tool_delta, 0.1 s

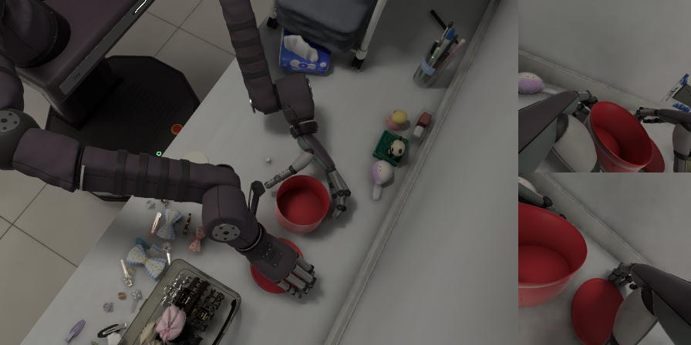R 50 899 160, -4 100 2, 88 5 -47, 114, tips 15 -40 128, 21 125 131, 4 124 131, -12 125 126, -30 122 111. L 111 868 283, -37 42 -83, -91 0 41, 114, tips 15 39 129, 21 -123 132, 4 -124 132, -13 -124 127, -29 -121 111. Camera 913, 2 93 38, 100 -2 0

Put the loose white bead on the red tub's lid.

R500500497t500500500i500500500m500500500r500500500l500503497 L500500500t500500500i500500500m500500500r500500500l500496497
